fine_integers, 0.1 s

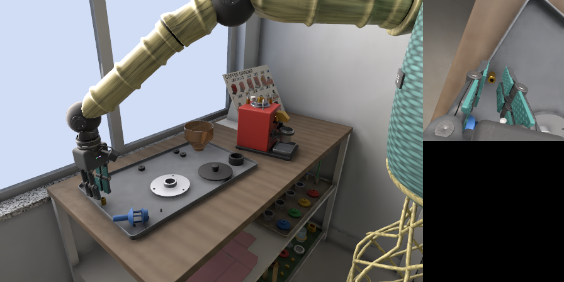R 906 121 835, 0 -1 -100, -8 -100 1, 25. Base. Camera 301 628 1327, 38 -83 -42, -91 -42 1
90560,12136,83500,31318,-1205,-26,2515,0,0,0

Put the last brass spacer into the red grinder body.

90490,12091,83469,31325,-1204,-11,2515,0,10,1
